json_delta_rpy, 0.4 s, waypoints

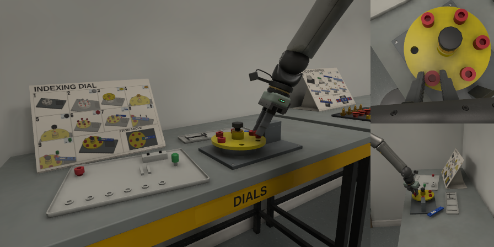R 113 -452 85, 37 -22 -90, -51 -86 0, 25. Camera 587 10 260, -42 -88 -22, -89 44 -6

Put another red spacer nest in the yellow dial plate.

{"arm": {"position": {"x": 0.3, "y": -0.2, "z": -11.0}, "grip": 0.00}}
